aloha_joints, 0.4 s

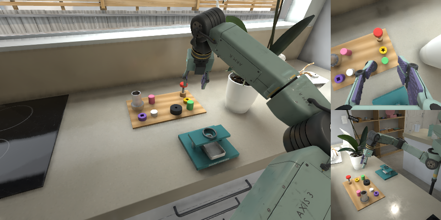R joints 41 105 -67 89 -90 93 38, 827 70 155, 40 10 -91, 22 -97 0, 60. Torso joints 611. Base. Head 16 37. Camera 239 24 454, 77 22 -61, 27 -96 0
[0.715, 1.827, -1.173, 1.554, -1.574, 1.624, 0.658, 0.50, 0.611, 0.000, 0.000, 0.000, 0.278, 0.651]

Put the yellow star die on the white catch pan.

[0.341, 1.845, -1.367, 0.935, -1.481, 1.858, 0.481, 0.50, 0.611, 0.000, 0.000, 0.000, 0.277, 0.650]
